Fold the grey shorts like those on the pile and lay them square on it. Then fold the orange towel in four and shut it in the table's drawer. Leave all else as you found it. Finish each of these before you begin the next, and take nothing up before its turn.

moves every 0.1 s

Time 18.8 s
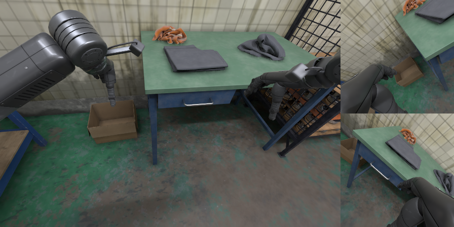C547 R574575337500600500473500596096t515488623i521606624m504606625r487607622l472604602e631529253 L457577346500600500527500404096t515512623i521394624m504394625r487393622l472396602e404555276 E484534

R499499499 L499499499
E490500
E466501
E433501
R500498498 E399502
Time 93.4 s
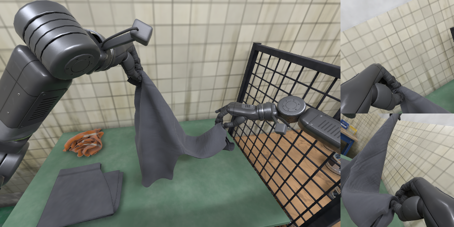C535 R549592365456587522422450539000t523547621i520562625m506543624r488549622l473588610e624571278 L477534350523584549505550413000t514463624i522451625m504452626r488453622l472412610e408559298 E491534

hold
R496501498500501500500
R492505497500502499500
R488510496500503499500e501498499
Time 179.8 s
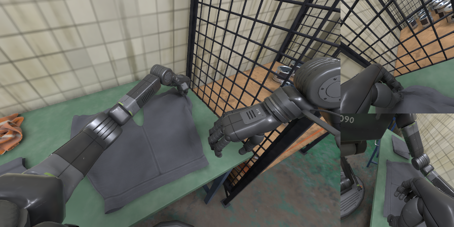C547 R535584298500600500400500499044t515518624i521576625m504576625r487577621l473579609e610581265 L514622403513598514434519427000t514463625i521448626m505449626r487452622l472451610e444591319 E517543

L497505498498500502500
L496506497498500502500
L497506497498500502500
L497505498
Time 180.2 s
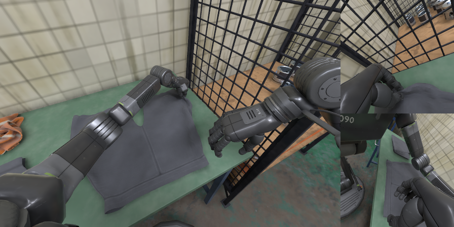C547 R535584298500600500400500499044t515518624i521576625m504576625r487577621l473579609e610581265 L513625402510599511433515427000t514463625i521448626m505449626r487452622l472451610e444591319 E517543

L498502499
L499501499
hold
hold
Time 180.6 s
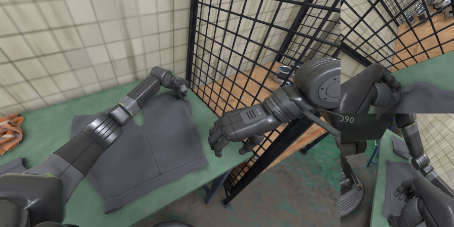C547 R535584298500600500400500499044t515518624i521576625m504576625r487577621l473579609e610581265 L513626402510599510433514427000t514463625i521448626m505449626r487452622l472451610e444591319 E517543

hold
Lt506462481i498522490m500510494r500499500l500499500
Lt503481492i499506497m499499498r500492500l499493500
Lt501505498i500489499m499485500r500482500l499482501
Lt501514499i500484499m501487499r500481500l500480500
Lt501517500i500484498m501485499l501486500
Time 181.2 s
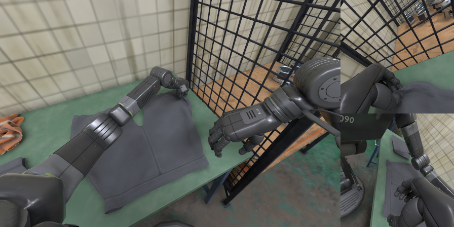C547 R535584298500600500400500499044t515518624i521576625m504576625r487577621l473579609e610581265 L513626402510599510433514427011t515465623i521440625m504438626r487437622l471436610e444591319 E517543

Lt500513501i500489500r500493499l501493499
Lt500504500i500496500m500496500l501497499
Li500500501
Lt500499500
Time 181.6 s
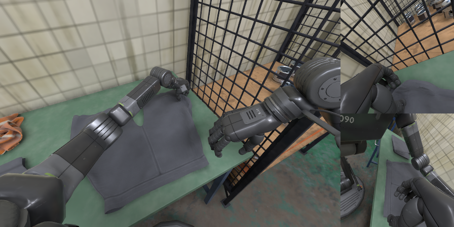C547 R535584298500600500400500499044t515518624i521576625m504576625r487577621l473579609e610581265 L513626402510599510433514427031t515477624i521430626m504431625r487430621l473428609e444591319 E517543

hold
hold
L500492499t500506500i500494499m500493500r500493500l500493500
L500484499t500509500i500490499m500490500r500490500l500492500
L499472499500500501500i500491500l500492500
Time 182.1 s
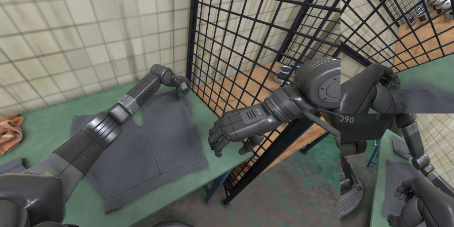C547 R535584298500600500400500499044t515518624i521576625m504576625r487577621l473579609e610581265 L513622402510599511433514427044t515482624i521424625m504423625r487423621l472422609e444590319 E517543

L498466498l500495500
L491464496499501501500
L483468494498502501500
L475474491
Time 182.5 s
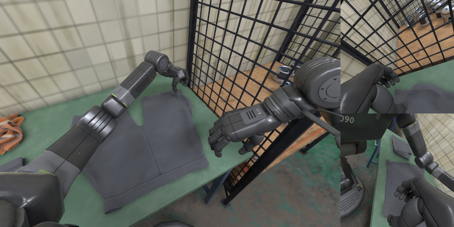C547 R535584298500600500400500499044t515518624i521576625m504576625r487577621l473579609e610581265 L508609401508599509432512428049t515485624i521421626m504421625r487420621l472418609e441586321 E517543

L471477489499501501500
L468482488499501501500
L467482488499502501500
L467483488
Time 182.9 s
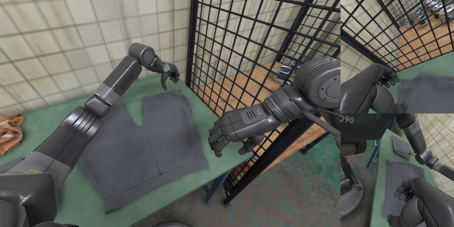C547 R535584298500600500400500499044t515518624i521576625m504576625r487577621l473579609e610581265 L495602396507599508431511429050t515485624i521421626m504421625r487420621l472418609e430585320 E517543

L467484488499501501500
L468485488e472494494
L467485487499501501500
L466486487
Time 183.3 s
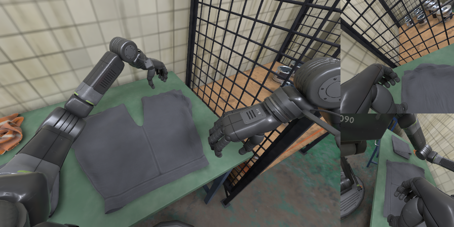C547 R535584298500600500400500499044t515518624i521576625m504576625r487577621l473579609e610581265 L482596391506600507430509429050t515485624i521421626m504421625r487420621l472418609e418583318 E517543

L466488487499501501500
L465489487498501501500
L466491487
L466492487499501500500
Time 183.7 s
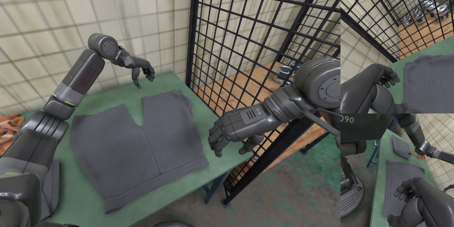C547 R535584298500600500400500499044t515518624i521576625m504576625r487577621l473579609e610581265 L468592386505600505429508430050t515485624i521421626m504421625r487420621l472418609e408582313 E517543

L466494487499502501500
L465495487499502501500
L465497486499502501500
L464498486499502501500
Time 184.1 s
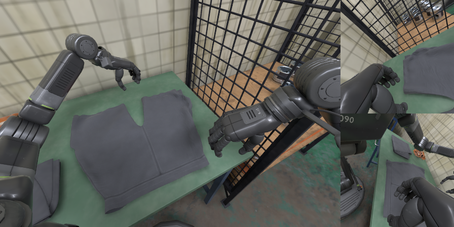C547 R536584298500600500400500499044t515518624i521576625m504576625r487577621l473579609e610581265 L453591381504600504427506432050t515485624i521421626m504421625r487420621l472418609e398580307 E517543

L465499487499502501500
L466499487499502501500
L466499486499502501500
L465500486499503501500
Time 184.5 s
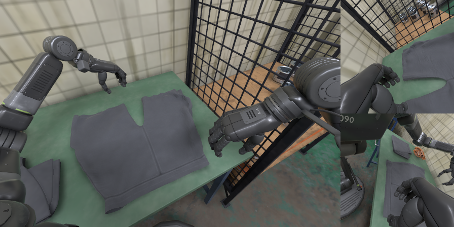C547 R536584298500600500400500499044t515518624i521576625m504576625r487577621l473579609e610581265 L439591376503600503425505434050t515485624i521421626m504421625r487420621l472418609e388578299 E517543

L464500486499503501500
L464501487499502501500
L465501487499502501500
L466502486499502501500
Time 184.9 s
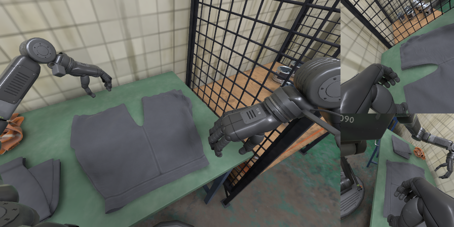C547 R536584298500600500400500499044t515518624i521576625m504576625r487577621l473579609e611581265 L424592371502600502423503437050t515485624i521421626m504421625r487420621l472418609e380574291 E517543

L465502486499502501500
L465503486499502501500
L465504486499502501500
L466505486499502501500
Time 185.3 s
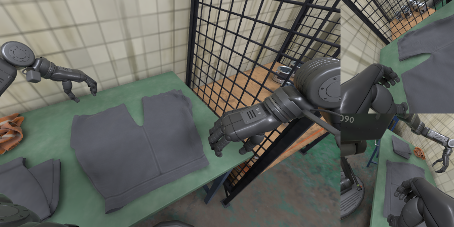C547 R536584298500600500400500499044t515518624i521576625m504576625r487577621l473579609e611581265 L410594366501600501421502439050t515485624i521421626m504421625r487420621l472418609e373567281 E517543

L466506487499502501500
L467506487500502501500
L467507487500502501500
L473507489499501501500
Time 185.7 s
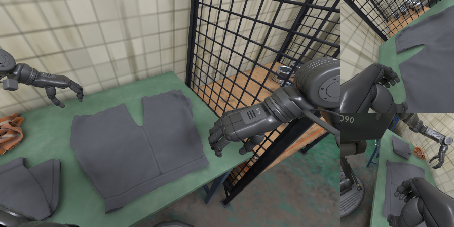C547 R536584298500600500400500499044t515518624i521576625m504576625r487577621l473579609e611581265 L396597361501600501419501441050t515485624i521421626m504421625r487420621l472418609e371567275 E517543

L481505492499501501500
hold
L498499498
L501498499
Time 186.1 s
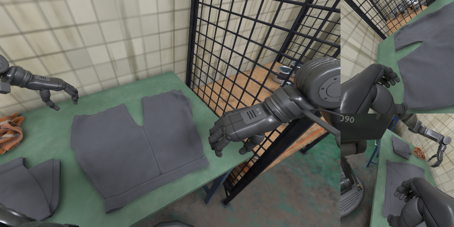C547 R536584298500600500400500499044t515518624i521576625m504576625r487577621l473579609e611581265 L392598360500600500419500442050t515485624i521421626m504421625r487420621l472418609e371569274 E517543

hold
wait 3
L502499500
hold
hold
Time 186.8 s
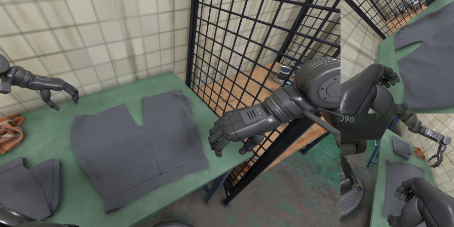C547 R536584298500600500400500499044t515518624i521576625m504576625r487577621l473579609e611581265 L393598360500600500419500442050t515485624i521421626m504421625r487420621l472418609e371569274 E517543

hold
R494500498500499500500t500498500i500502500m500502500r500502500l500502500 Lt500499500r500501500l500501500
R486502496 L500500499i500501500m500501500
R476504494500498500500 L500501498500501500500
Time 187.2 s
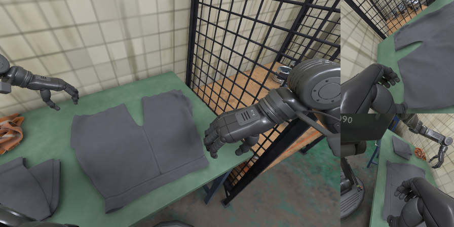C547 R532585297500600500400500498047t515516624i522578625m504578625r487578621l473580609e609581267 L392599360500600500419500442048t515485624i521421626m504421625r487421621l472419609e371569274 E517543

R468505492500497500500 L499502498
R464506491500496500500 L500502498500501500500
R464506491500496500500 L500502499
R465506492501496501500 L500502499500501500500
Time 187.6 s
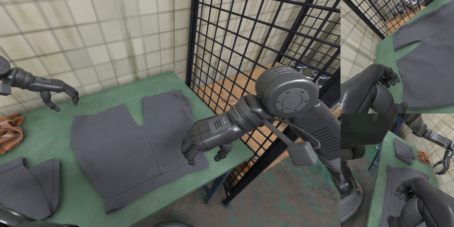C547 R518587294501600499400501493047t515516624i522578625m504578625r487579621l473581609e601582273 L392600359500600500418500443048t515484624i521421626m504422625r487421621l472419609e371570274 E517543

R465506492501496501500 L500502498
R464507491500496501500 L500502498500501500500
R464507491500497500500 L500502498500502501500
R465507492500497500500 L499503499
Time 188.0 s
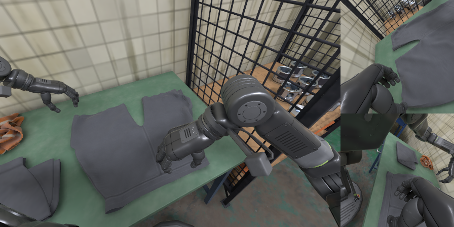C547 R503591291500600500401500488047t515516624i522578625m504578625r487579621l473581609e591584280 L392602359499600500417499445048t515484624i521421626m504422625r487421621l472419609e371571274 E517543

R465507492500496500500 L500503499500501500500
R465508492500495501500 L500503498
R465508491501495501500 L500503498501501500500
R465509491501496501500 L500504498500502500500
